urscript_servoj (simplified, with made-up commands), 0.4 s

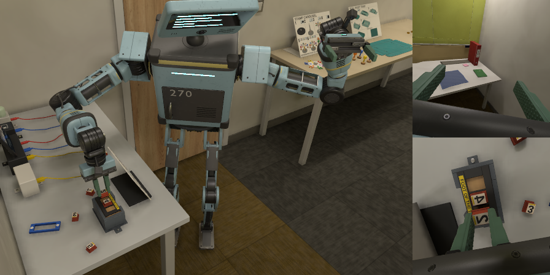R joints 78 49 -58 99 -111 87 4, 532 -281 108, 14 11 -98, 61 -79 0, 23. L joints 42 75 47 125 -110 79 22, 393 499 612, 99 8 -7, 7 -100 -5, 110. Torso joints 445. Camera 1394 81 994, -81 -1 -58, -5 100 5
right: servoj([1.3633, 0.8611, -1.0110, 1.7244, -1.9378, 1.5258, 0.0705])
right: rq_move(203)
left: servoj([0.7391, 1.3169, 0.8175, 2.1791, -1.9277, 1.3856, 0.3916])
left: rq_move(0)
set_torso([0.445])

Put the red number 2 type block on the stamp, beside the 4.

right: servoj([1.3369, 0.8590, -1.0208, 1.7136, -1.9582, 1.4940, 0.0659])
right: rq_move(253)
